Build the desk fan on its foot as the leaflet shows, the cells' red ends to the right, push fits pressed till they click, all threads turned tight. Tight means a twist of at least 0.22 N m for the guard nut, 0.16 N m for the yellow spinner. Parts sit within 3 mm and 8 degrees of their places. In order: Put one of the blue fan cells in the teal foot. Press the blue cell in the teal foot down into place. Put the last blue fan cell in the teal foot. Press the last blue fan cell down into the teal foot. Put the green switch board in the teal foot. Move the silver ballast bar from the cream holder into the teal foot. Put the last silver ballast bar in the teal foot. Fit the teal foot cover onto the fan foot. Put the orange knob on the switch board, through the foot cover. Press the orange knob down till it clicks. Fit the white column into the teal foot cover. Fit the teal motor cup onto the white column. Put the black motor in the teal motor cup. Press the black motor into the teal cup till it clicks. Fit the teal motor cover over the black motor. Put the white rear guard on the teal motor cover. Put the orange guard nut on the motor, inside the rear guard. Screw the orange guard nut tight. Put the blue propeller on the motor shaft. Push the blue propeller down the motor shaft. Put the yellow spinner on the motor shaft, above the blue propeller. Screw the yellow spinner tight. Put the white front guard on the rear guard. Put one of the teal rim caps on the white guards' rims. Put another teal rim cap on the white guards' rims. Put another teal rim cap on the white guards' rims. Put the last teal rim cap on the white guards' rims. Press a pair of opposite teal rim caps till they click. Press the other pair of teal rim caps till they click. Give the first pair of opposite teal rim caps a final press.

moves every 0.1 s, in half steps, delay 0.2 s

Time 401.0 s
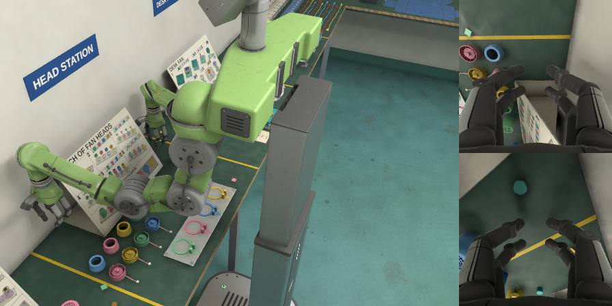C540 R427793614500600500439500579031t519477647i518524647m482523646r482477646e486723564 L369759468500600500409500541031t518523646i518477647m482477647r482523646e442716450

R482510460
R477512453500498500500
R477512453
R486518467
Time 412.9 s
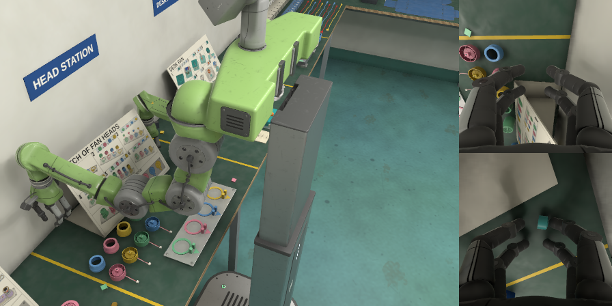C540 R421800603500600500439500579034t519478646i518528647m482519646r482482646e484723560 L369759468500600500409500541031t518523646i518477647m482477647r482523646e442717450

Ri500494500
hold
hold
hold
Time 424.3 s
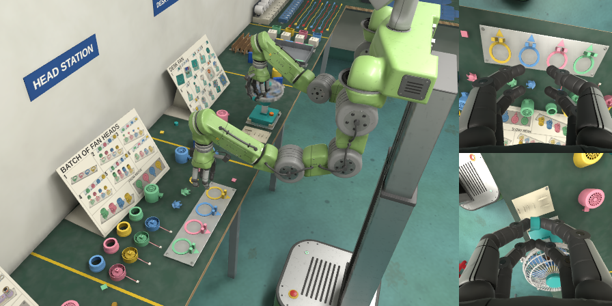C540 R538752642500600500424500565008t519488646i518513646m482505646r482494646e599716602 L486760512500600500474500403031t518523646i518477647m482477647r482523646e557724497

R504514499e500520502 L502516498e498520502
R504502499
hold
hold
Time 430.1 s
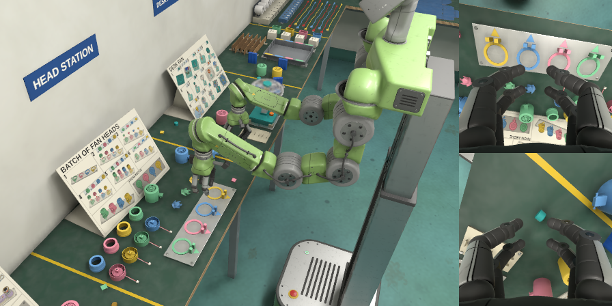C540 R517789614500600500404500471034t519475646i518525646m482525646r482475646e591735593 L486766512500600500474500403031t518523646i518477647m482477647r482523646e556731497

R502490500502442500500
R500488500500442500500
R500488500500442500500
R502490500500442500500
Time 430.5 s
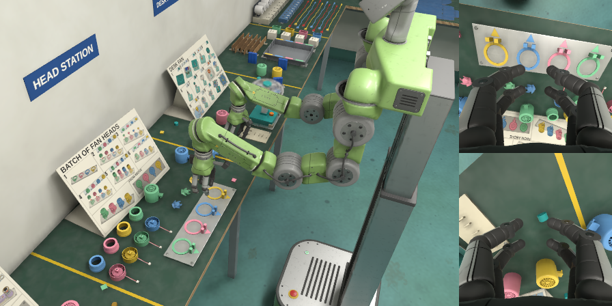C540 R517787614499600500426500433034t519475646i518525646m482525646r482475646e591733592 L486766512500600500474500403031t518523646i518477647m482477647r482523646e556731497

R502490498500442500500
R502490498500442500500
R500490500500442500500
R502492500500442500500e496480501
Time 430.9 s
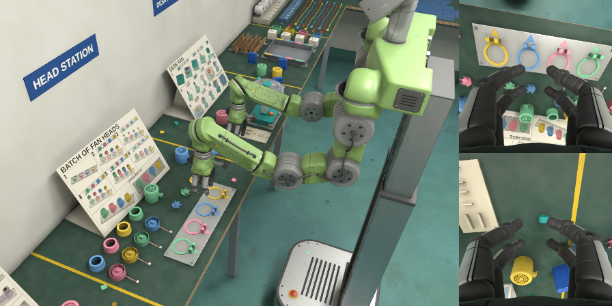C540 R516785614500600500463500407034t519475646i518525646m482525646r482475646e591731593 L486766512500600500474500403031t518523646i518477647m482477647r482523646e556731497

R500490500500442500500
R500490500500442500500
R500490498500442500500
R498492498500442500500
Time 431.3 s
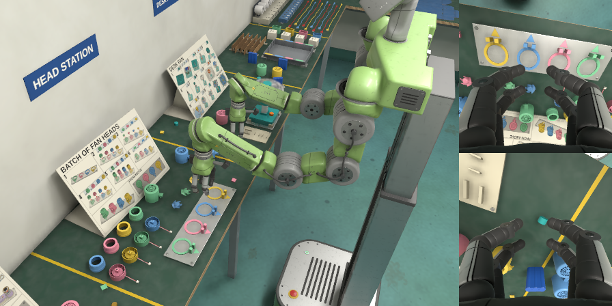C540 R516783614500600500506500400034t519475646i518525646m482525646r482475646e591727593 L486766512500600500474500404031t518523646i518477647m482477647r482523646e556731497

R496496497500442502500
R494498499500444502500
R494500499502444500500
R495502497500442500500
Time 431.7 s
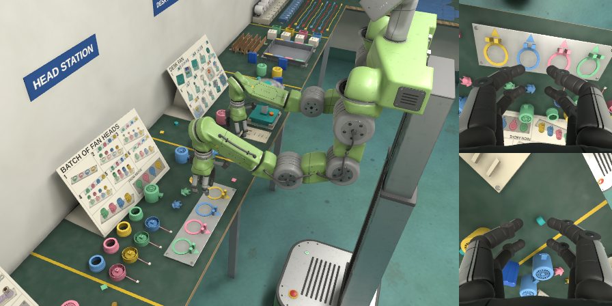C540 R515782613500600499549500413034t519475646i518525646m482525646r482475646e590725593 L486766512500600500474500403031t518523646i518477647m482477647r482523646e556731497

R495500497500442500500
R494498499500442500500
R495498497500442502500
R495496497500442502500
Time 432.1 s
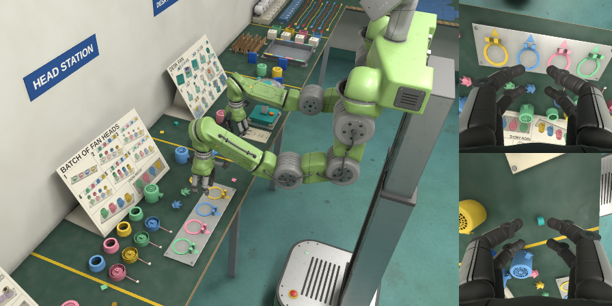C540 R514782613500600499581500442034t519475646i518525646m482525646r482475646e588723593 L486766512500600500474500403031t518523646i518477647m482477647r482523646e556731497

R495496497500442500500
R492498498500442500500
R494502499500442500500
R498506498500442500500
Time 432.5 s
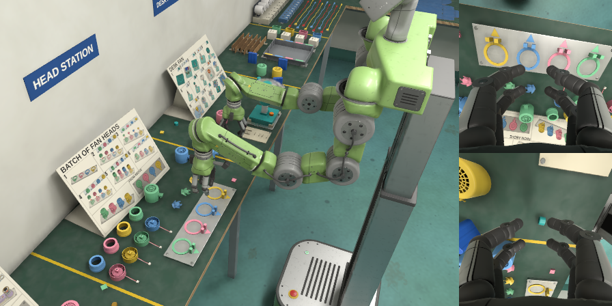C540 R512782613500600499597500478034t519475646i518525646m482525646r482475646e587721593 L486766512500600500474500403031t518523646i518477647m482477647r482523646e556731497

R500508498500442502500
R502508500500442502500e498492502
R502508500500444500500e496488501 Le498502502
R500510500500444500500e494490501
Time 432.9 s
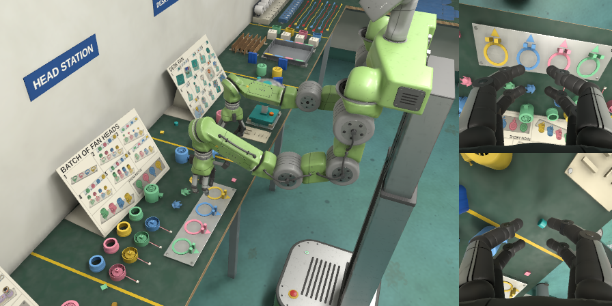C540 R511784612500600499596500527034t519475646i518525646m482525646r482475646e585719593 L486766512500600500474500403031t518523646i518477647m482477647r482523646e556731497

R500512500500442502500
R502510500500444502500
R504510501500448500500e498510500
R502510500500456500500
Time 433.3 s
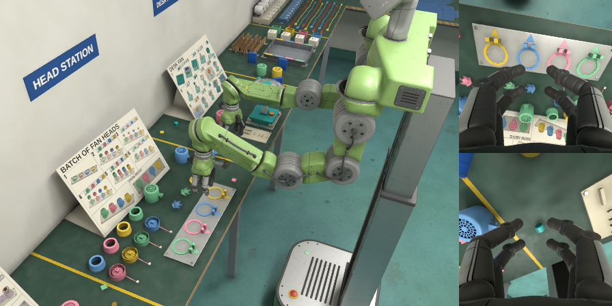C540 R510786612500600499575500566034t519475646i518525646m482525646r482475646e585718593 L486766512500600500474500403031t518523646i518477647m482477647r482523646e556731497

R502516498500470500500
R502520498500482500500
R502514500
hold
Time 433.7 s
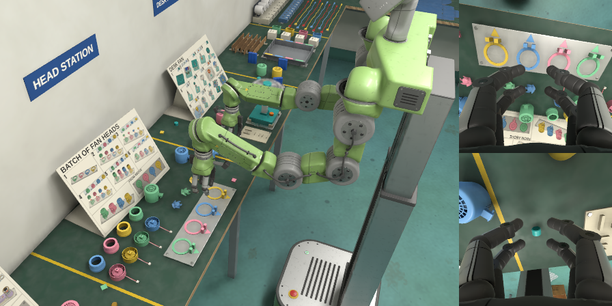C540 R510789612501600499550500587034t519475646i518525646m482525646r482475646e585719593 L486766512500600500474500404031t518523646i518477647m482477647r482523646e556731497

hold
hold
R504520499
R504540499500498500500
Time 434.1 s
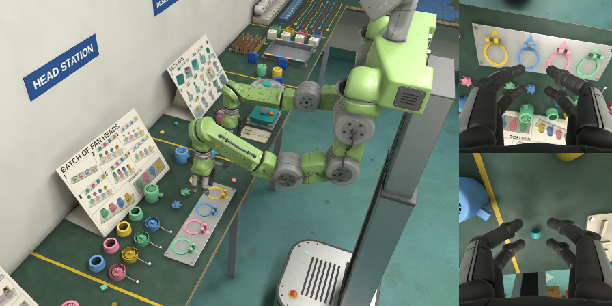C540 R510791612501600499547500588034t519475646i518525646m482525646r482475646e584720593 L486766512500600500474500403031t518523646i518477647m482477647r482523646e556731497

R502540500
R500530500
R502518500
hold
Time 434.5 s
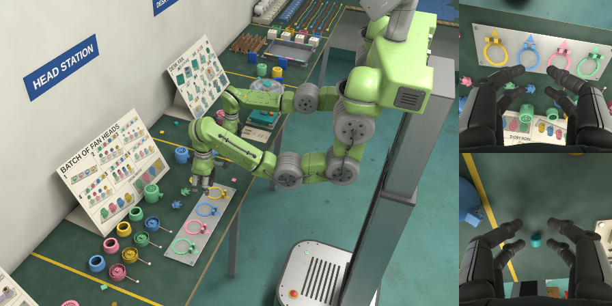C540 R510798612501600499546500589034t519475646i518525646m482525646r482475646e584722593 L486766512500600500474500403031t518523646i518477647m482477647r482523646e556731497

hold
Rt500502500i500498500m500498500r500502500
Rt500504500i500496500m500496500r500504500
hold
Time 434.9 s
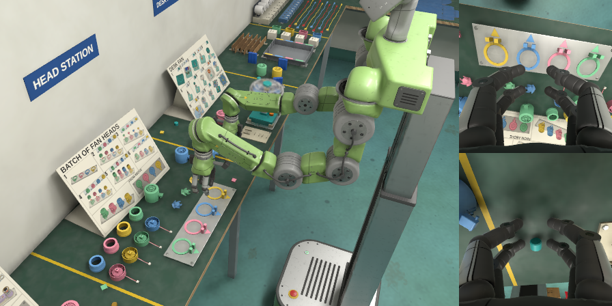C540 R510800612501600499546500589034t519475646i518525646m482525646r482475646e583723593 L486766512500600500474500403031t518523646i518477647m482477647r482523646e556731497

Rt500504500i500496500m500496500r500504500
Rt500504500i500496500m500496500r500504500
Rt500504500i500496500m500496500r500504500
Rt500504500i500496500m500496500r500504500
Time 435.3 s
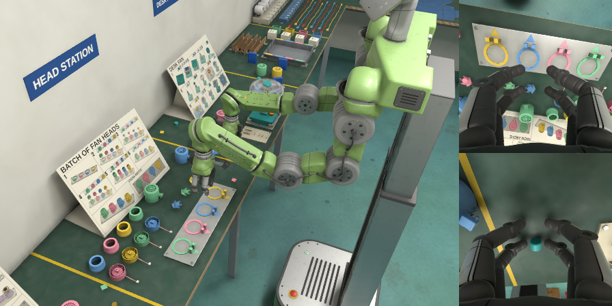C540 R510800612501600499546500589025t519480646i518521646m482521646r482479646e584723593 L486766512500600500474500403031t518523646i518477647m482477647r482523646e556731497

Rt500504500i500496500m500496500r500504500
Rt500504500i500496500m500496500r500504500
Rt500504500i500496500m500496500r500504500
Rt500504500i500496500m500501500r500499500
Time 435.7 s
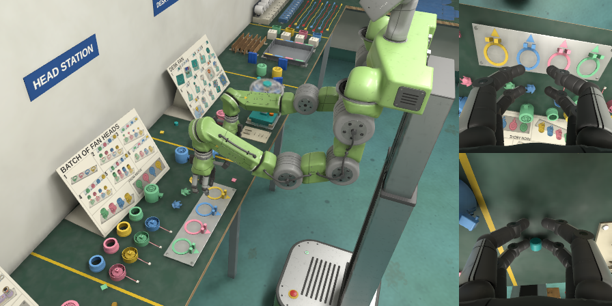C540 R510800612501600499546500589015t519485646i518516646m482517646r482483646e584723593 L486766512500600500474500403031t518523646i518477647m482477647r482523646e556731497

Rt500504501i500496501
Rt500504501i500496501
Rt500504500i500495500
Rt500506500i500494500
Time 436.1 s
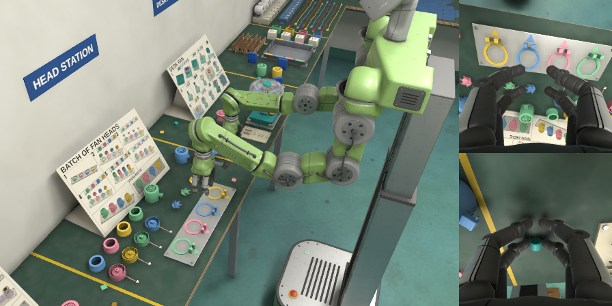C540 R510800612501600499546500589006t519490647i518512647m482517647r482483647e583723593 L486766512500600500474500403031t518523646i518477647m482477647r482523646e556731497

Rt500502499i500497498m500497499r500502499
Rt500507497i500490496m500489497r500511497
Rt500502499i500496499m500495500r500504500
Rt500502499i500497499m500498499r500502499
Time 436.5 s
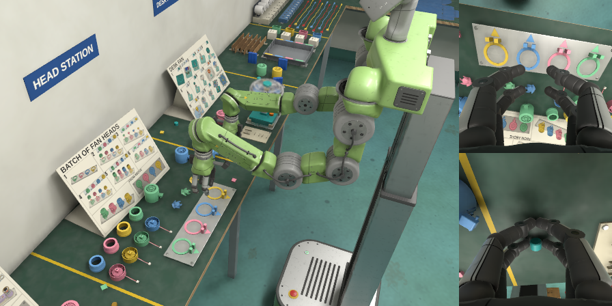C540 R510800612501600499546500589000t519494647i518508647m482517646r482483646e584723593 L486766512500600500474500403031t518523646i518477647m482477647r482523646e556731497

Rt500503499i500495498m500497499r500503499
Rm500496498
hold
hold
hold
